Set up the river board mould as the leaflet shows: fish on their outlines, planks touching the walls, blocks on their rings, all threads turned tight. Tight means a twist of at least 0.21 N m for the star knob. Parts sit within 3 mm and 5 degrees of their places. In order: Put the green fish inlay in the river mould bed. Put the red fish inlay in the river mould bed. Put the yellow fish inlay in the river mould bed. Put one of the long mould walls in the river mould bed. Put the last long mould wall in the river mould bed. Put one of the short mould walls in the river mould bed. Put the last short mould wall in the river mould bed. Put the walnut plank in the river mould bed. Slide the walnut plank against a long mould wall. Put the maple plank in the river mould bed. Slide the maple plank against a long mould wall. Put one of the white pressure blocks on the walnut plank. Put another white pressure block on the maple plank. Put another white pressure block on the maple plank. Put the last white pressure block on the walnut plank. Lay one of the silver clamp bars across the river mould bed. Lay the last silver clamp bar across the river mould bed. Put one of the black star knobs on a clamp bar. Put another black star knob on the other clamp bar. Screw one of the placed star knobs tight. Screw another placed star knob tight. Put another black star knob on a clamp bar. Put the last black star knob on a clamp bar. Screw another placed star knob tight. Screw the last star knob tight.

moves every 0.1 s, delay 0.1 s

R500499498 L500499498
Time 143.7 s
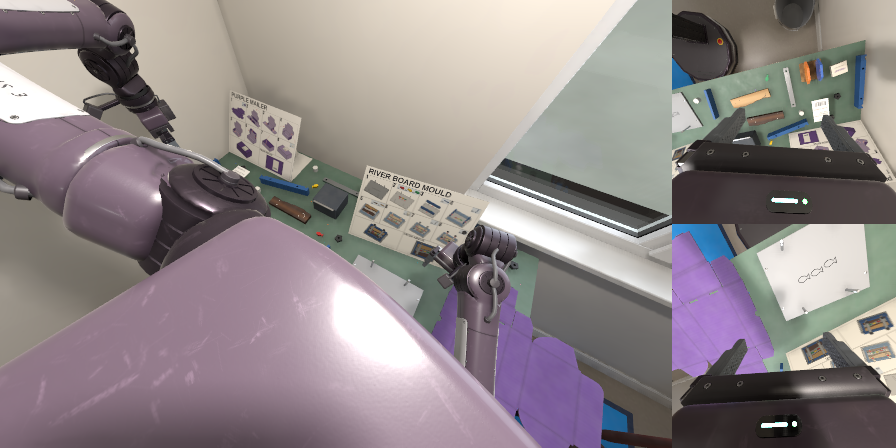C559 R571654297500600500435500576110e547622213 L386609373500600500435500576110e402516303 E550559

E491499
E467495
R500500499 E434491
E401487
E379484
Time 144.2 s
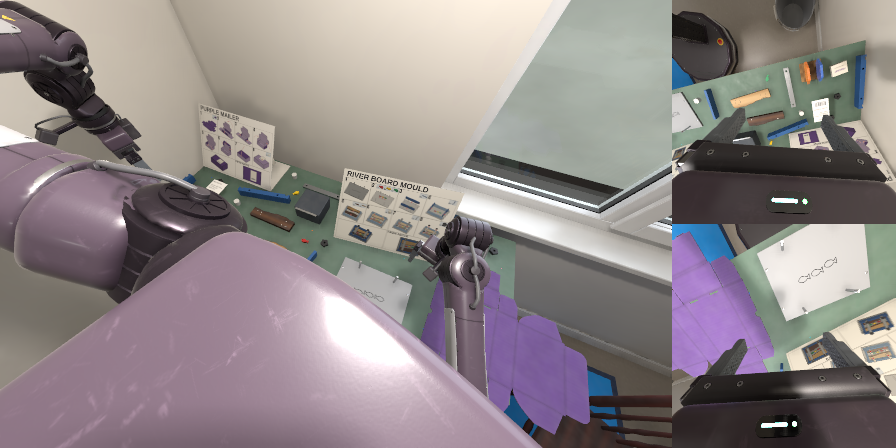C557 R554655312500600500419500559110e550622224 L357610344500600500419500559110e389517278 E536557

E371482
E380483
E403486
E438492
hold
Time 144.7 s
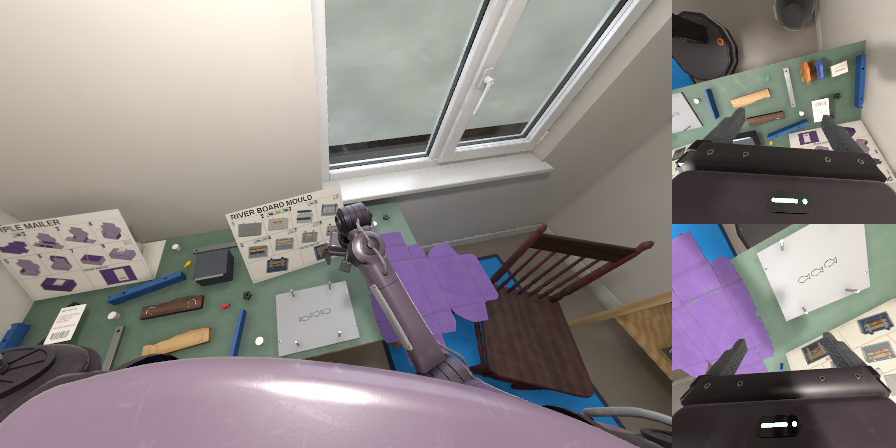C552 R500656329500600500400500503110e546624254 L319611245500600500400500504110e382518209 E502552

hold
hold
R501499499
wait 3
R501499501501499500500
R502497506504497499500
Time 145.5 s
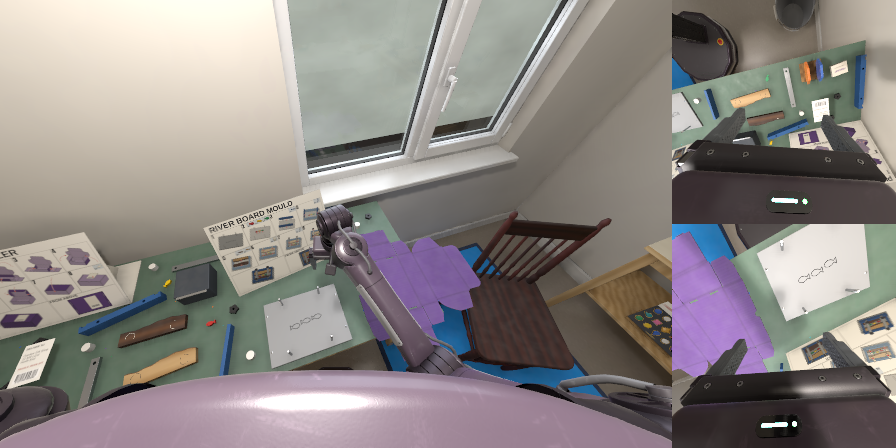C552 R496656329500600500400500499110e545624256 L319611237500600500400500499110e383518204 E500552

R503493514508493497500
R503489522513489496500
R502486530517485495500
R501481536520481493500
R500477539523477490500
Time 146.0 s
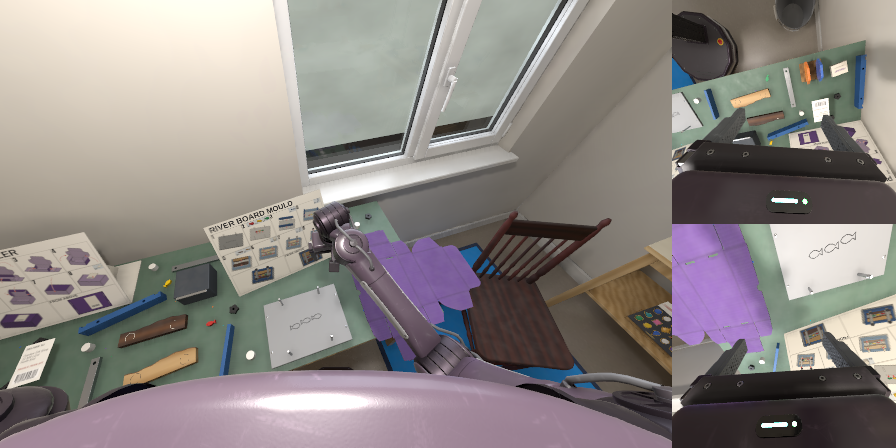C552 R497651341505597523403510480110e553622264 L319611238500600500400500499110e383518204 E500552

R498474540524473488500
R497474538524469486500
R497475534523466484500
R500480529521464482500e539471530
R505487523518463479500e542464528
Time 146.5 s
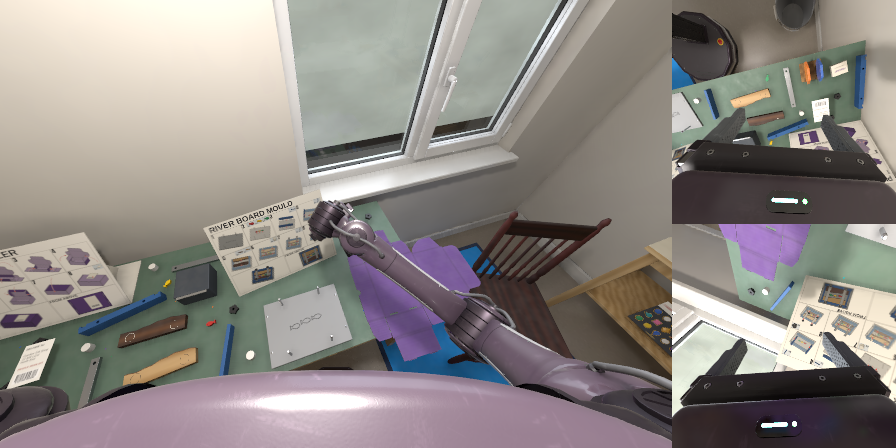C552 R495638362502576565434550444110e572610281 L319611237500600500400500499110e383518204 E500552

R513497516513463476500e543460524
R525506509507464475500e543456519
R539515503502466474500e543454512
R554521497497470474500e542452505
R570524490492475475500e540451498
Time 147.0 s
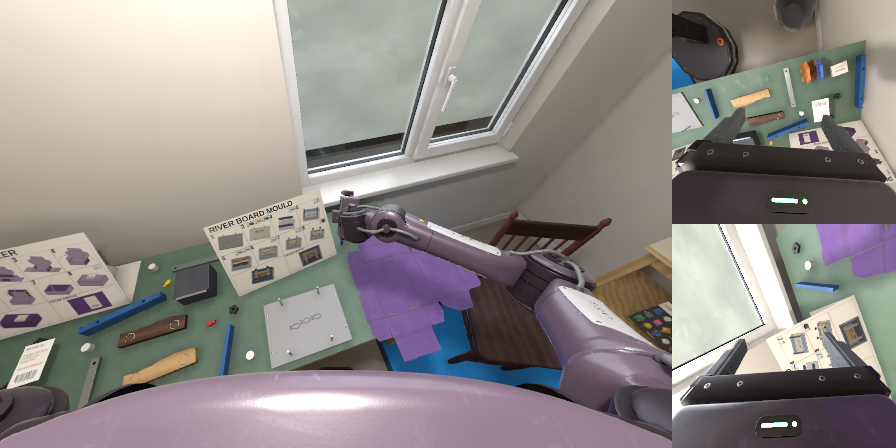C552 R507640369486567573509574433110e596585289 L319611237500600500400500499110e383518204 E500552

R581524482487479477500e536454491
R588522475483484479500e533457486
R591518467481489483500e530460481
R589513459479493486500e528465477
R581508453479497490500e523471475
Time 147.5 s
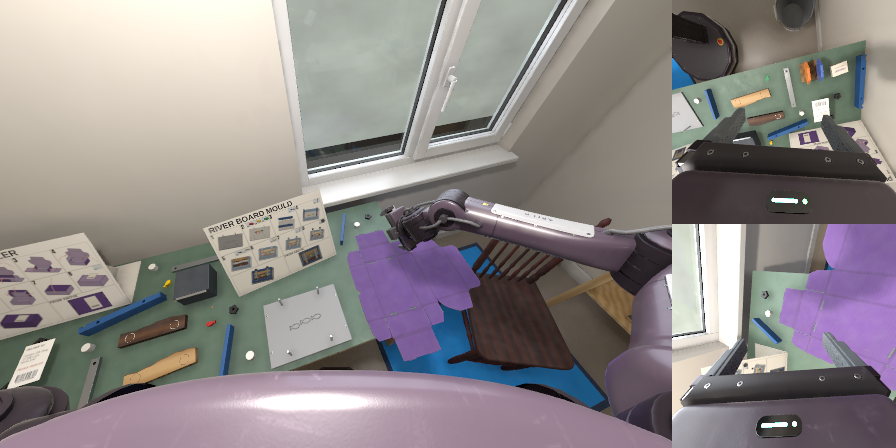C552 R553652356496588547555542427110e615562280 L318611237500600500400500499110e382518204 E500552

R571504450479499494500e519478474
R559502449480501497500e516483475
R548501450482502499500e513486477
R536499455485503501500e510489480
R526499462488503502500e508493483
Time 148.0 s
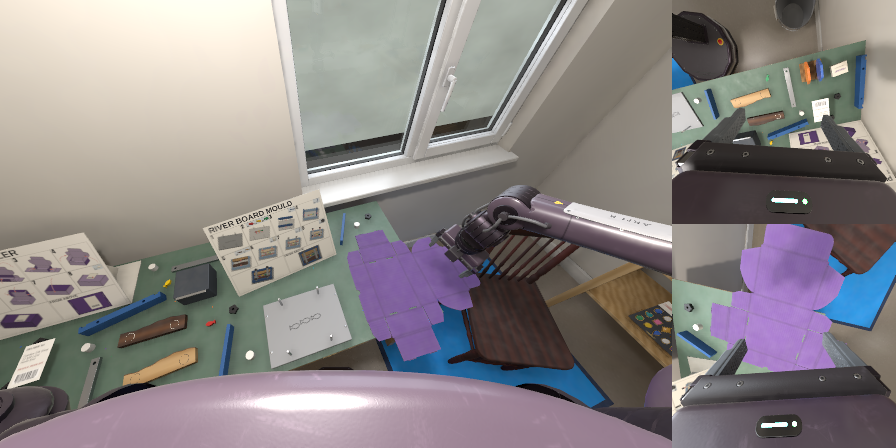C552 R586654330503599514557510419110e623553265 L318611237500600500400500499110e382519204 E500552

R518499469490503502500e506497487
R512499478493502501500e504499492
R506499488496501501500e502499497
R502499495e501499500
Re500500502
